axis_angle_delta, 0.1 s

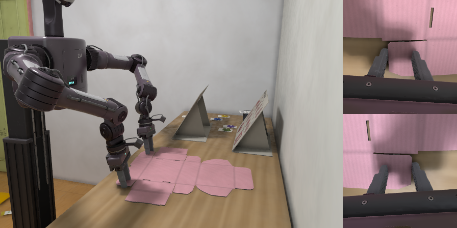R 389 -133 19, 18 12 -98, 8 -99 -11, 41. L 390 193 19, 18 -12 -98, -8 -99 11, 41. Base. Camera 738 -1062 503, -19 96 -23, 98 20 2

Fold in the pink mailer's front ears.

right position: 0.1 0.6 1.1; rotation: 0.51 -0.12 -0.85 5.8; gripper: 4.0
left position: 0.1 -0.7 1.2; rotation: -0.52 -0.13 0.85 5.8; gripper: 4.0
